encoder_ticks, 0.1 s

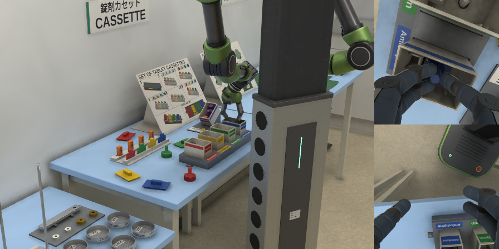R joints -26 -41 123 -40 -81 -88, 222 -230 153, 0 1 -100, -49 87 1, 68, tips 0 -43 145, 12 42 147, -12 42 147. L joints -52 15 63 -35 -84 -78, 400 -102 80, -6 -5 -100, 71 70 -8, 4, tips 0 12 145, 12 -8 146, -12 -9 147. Torso joints 830. Base. Camera -1414 1069 860, 83 -43 -35, -46 -89 0
1755,1587,3443,1594,1121,1051,68,0,-43,145,12,42,147,-12,42,147,1458,2215,2764,1645,1096,1162,4,0,12,145,12,-8,146,-12,-9,147,830,0,0,2048

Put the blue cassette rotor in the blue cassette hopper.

1757,1587,3443,1594,1122,1050,68,0,-43,145,12,42,147,-12,42,147,1457,2216,2760,1645,1098,1164,8,0,15,145,12,-11,146,-12,-12,147,829,0,0,2048
